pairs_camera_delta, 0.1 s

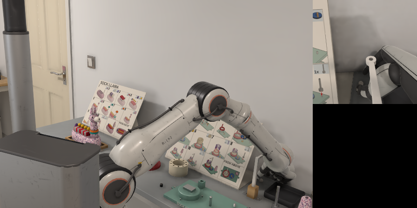R 472 309 1431, -29 60 75, 88 -14 45, 20, tips 21 37 177, 21 96 178, 9 62 105, -14 57 94, -30 55 85. Base. Camera 1552, 3 -96 -29

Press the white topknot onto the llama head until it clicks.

position x=-2 y=+9 z=+5 rotation rx=+0.1 ry=+0.1 rz=+0.0 grip=-1 thumb thumb_x=+0 thumb_y=+0 thumb_z=+0 index index_x=+0 index_y=-1 index_z=+0 middle middle_x=+0 middle_y=+0 middle_z=+0 ring ring_x=+0 ring_y=+1 ring_z=-1 little little_x=+0 little_y=+0 little_z=+0
